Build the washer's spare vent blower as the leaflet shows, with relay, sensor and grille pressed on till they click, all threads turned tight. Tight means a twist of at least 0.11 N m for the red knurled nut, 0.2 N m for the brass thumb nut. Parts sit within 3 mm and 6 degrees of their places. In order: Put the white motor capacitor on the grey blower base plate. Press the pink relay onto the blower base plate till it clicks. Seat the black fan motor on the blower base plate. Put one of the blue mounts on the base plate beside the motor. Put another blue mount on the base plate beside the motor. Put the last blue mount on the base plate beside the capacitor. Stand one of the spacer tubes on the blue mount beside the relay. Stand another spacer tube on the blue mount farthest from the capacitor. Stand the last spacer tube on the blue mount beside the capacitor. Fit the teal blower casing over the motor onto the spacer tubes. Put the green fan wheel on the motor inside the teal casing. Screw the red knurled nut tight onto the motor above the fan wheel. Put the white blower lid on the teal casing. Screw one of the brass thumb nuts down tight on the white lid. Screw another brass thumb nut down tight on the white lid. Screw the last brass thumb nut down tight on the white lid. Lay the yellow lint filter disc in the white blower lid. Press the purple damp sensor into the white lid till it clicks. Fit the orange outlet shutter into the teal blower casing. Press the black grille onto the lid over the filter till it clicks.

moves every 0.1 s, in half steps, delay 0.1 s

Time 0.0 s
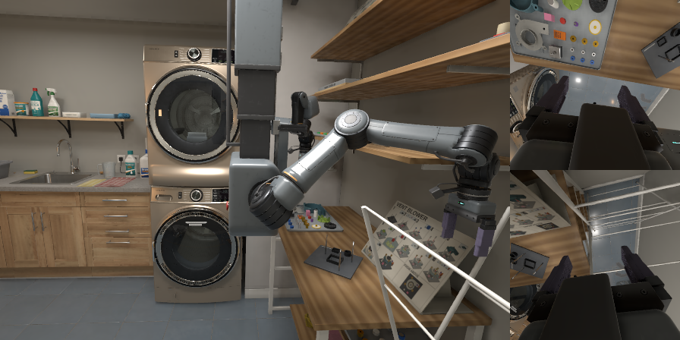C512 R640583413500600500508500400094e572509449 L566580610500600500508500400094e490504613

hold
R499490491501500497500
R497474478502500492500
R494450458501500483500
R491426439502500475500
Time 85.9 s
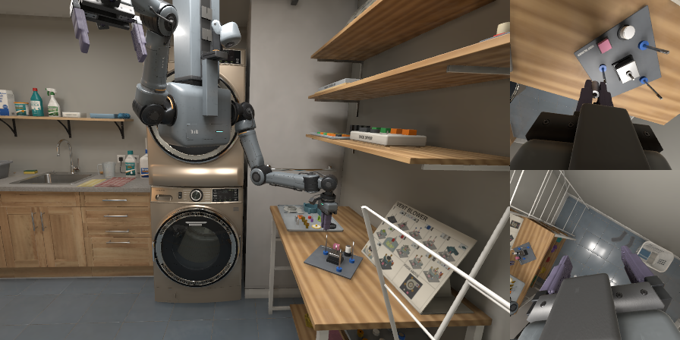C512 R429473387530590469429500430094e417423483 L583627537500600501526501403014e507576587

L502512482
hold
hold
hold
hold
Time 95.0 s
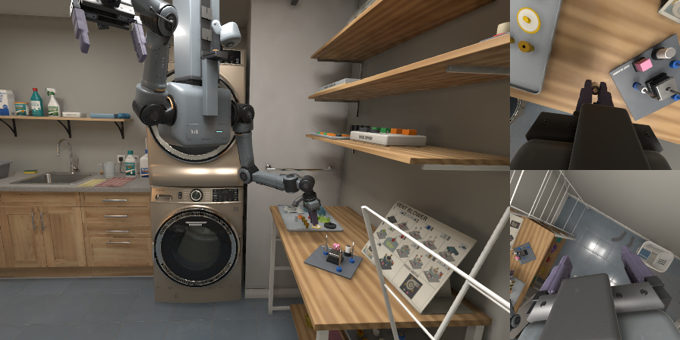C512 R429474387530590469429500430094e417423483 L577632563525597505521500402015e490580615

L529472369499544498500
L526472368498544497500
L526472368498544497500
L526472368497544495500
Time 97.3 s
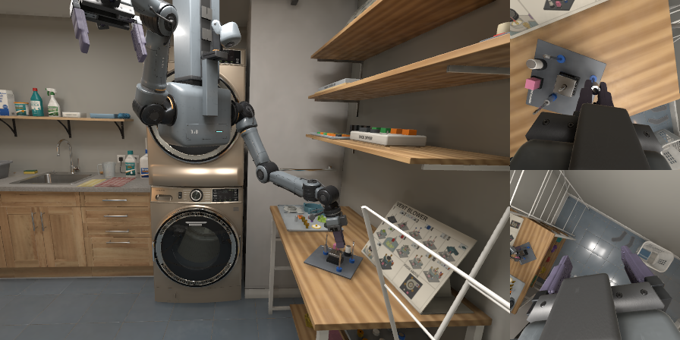C512 R429474387530590469429500430094e417423483 L590630499529595486457500410015e514569574

hold
L500500500
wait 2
L500516500
L500534500
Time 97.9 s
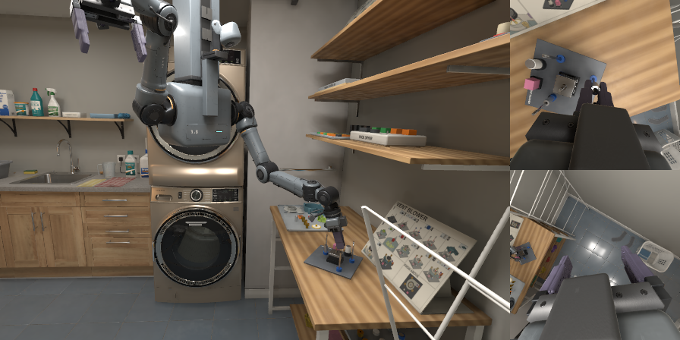C512 R429474387530590469429500430094e417423483 L590631499529595486457500410015e514569574

L500546500
L500554500
L500558500
L500556500
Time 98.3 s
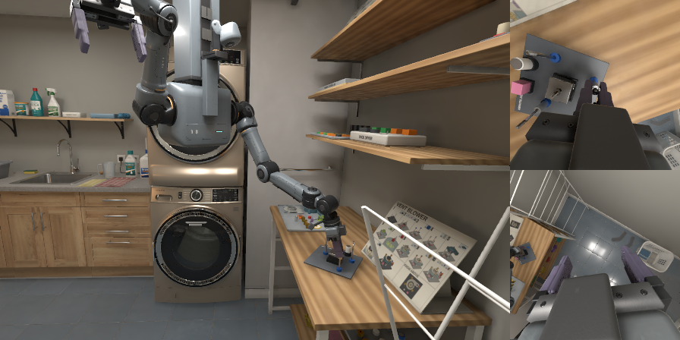C512 R429474387530590469429500430094e417423483 L590642499529595486457500410015e514568572

L500546500
L500534500
L500518500
L500506500
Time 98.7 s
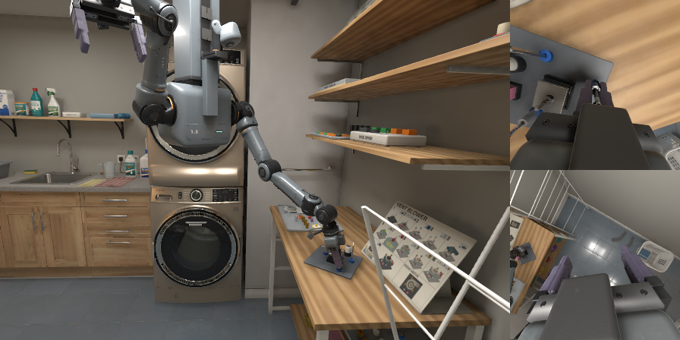C512 R429474387530590469429500430094e417423483 L590651499529595486457500410015e516566569

hold
hold
L498502501500500500513
hold
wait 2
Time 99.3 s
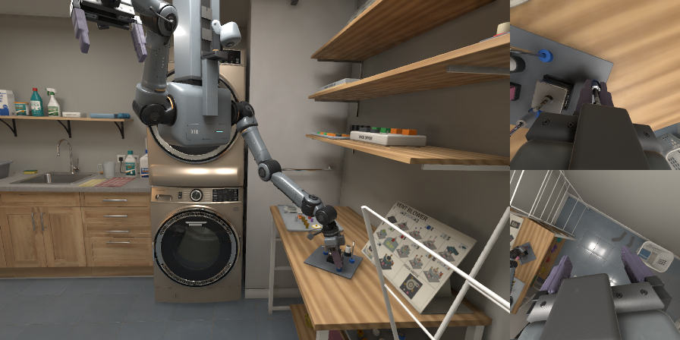C512 R429474387530590469429500430094e417423483 L590651499529595486457500410017e516566569

hold
L502498499
L502486499
L500466500
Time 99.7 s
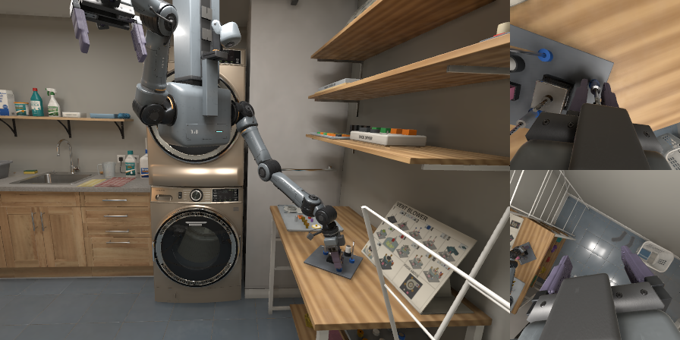C512 R429474387530590469429500430094e417423483 L589651499529595486457500410028e516566569

L501438502500498500500
L501406502499494503500
L499400513499488503500
L494420535499482503500
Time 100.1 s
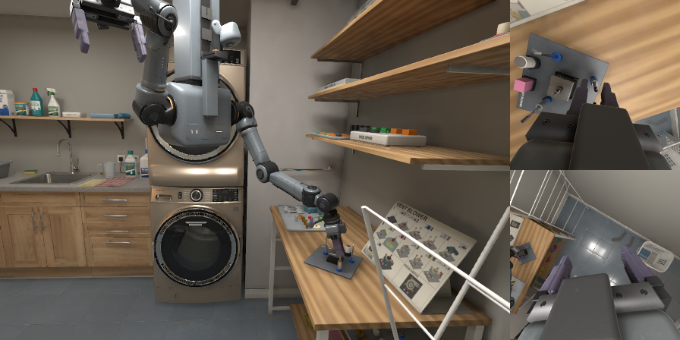C512 R429473387530590469429500430094e417423483 L590634500529595486460499408028e514569573

L486454569501474504500
L479488602502468506500
L474512625502464506500
L472518633501464504500
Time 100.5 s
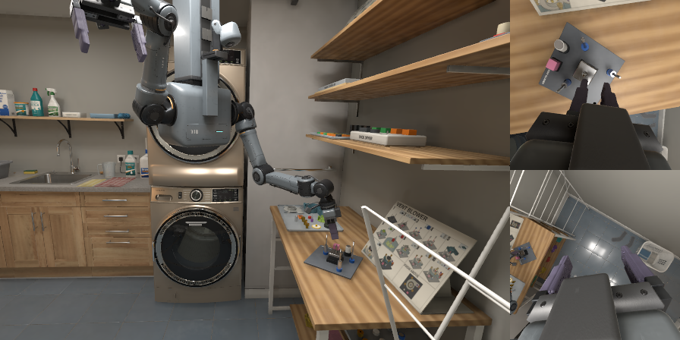C512 R429473387530590469429500430094e417423483 L586627517528596492479498402028e509574584

L475516634502464503500
L475516634502462503500
L477516632502462503500
L474516632503462501500
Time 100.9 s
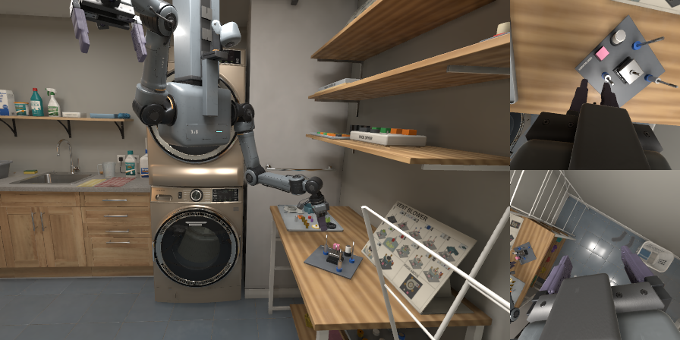C512 R429474387530590469429500430094e417423483 L580630550526597502511499401028e496580606

L474514632503462501500
L474514632503462501500
L476514631502464499500
L474516632503464498500
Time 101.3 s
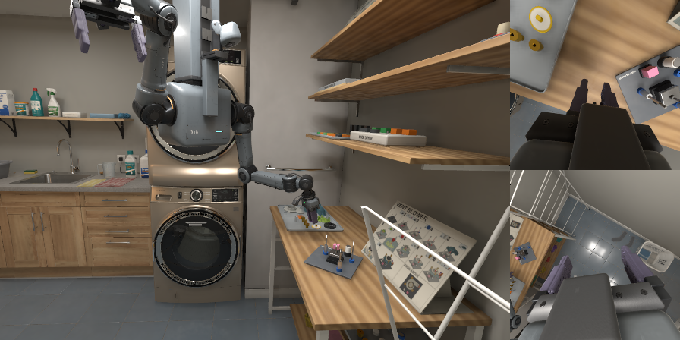C512 R429474387530590469429500430094e417423483 L575633575525596509536500407028e488580616

L474516632503462498500
L476514631503462498500
L476514631504464495500
L476514631504466495500e448494508
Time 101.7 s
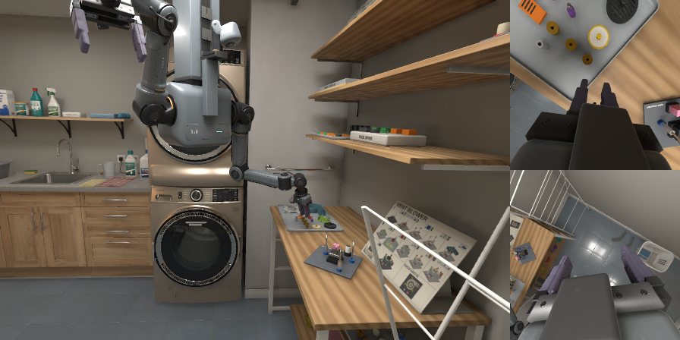C512 R429474387530590469429500430094e417423483 L570636604523596517560500420028e475579623

L475514626502472496500
L478512620502480496500
L481516591503488498500
L489524555
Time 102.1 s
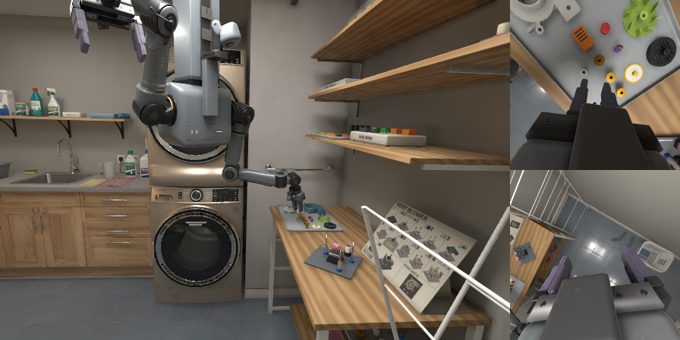C512 R429474387530590469429500430094e417423483 L565639631522595523574499433028e464579620

L495522525500498500500
L500510507
L501502502
hold
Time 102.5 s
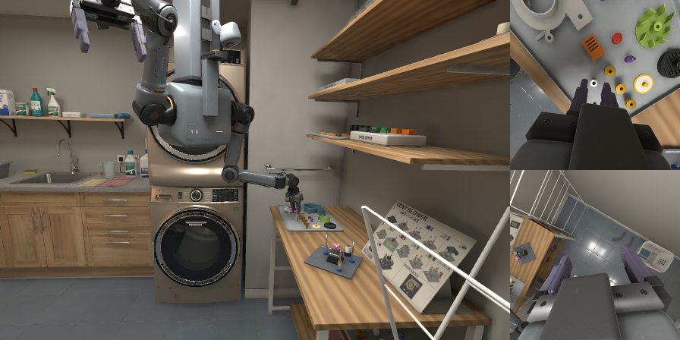C512 R429474387530590469429500430094e417423483 L564642637521595524575499434028e463579616

hold
hold
L500514500
L500528500503500501500
L500544500
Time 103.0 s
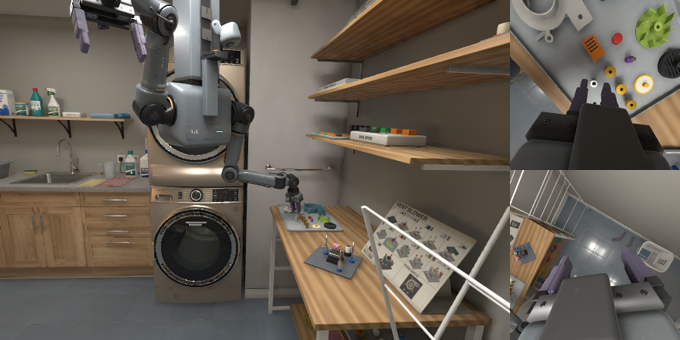C512 R429474387530590469429500430094e417423483 L564644637521595524575500434028e463580616

L499552503500500500500
L499544498
L501530497
L500514500
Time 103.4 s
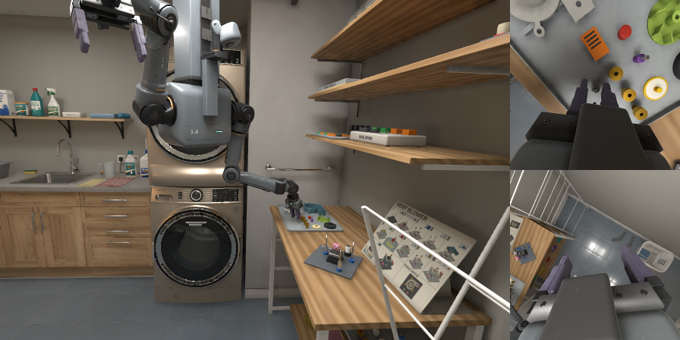C512 R429473387530590469429500430094e417423483 L564653637521595525575500434028e465580614

L500504500
hold
hold
L500500500500500500472
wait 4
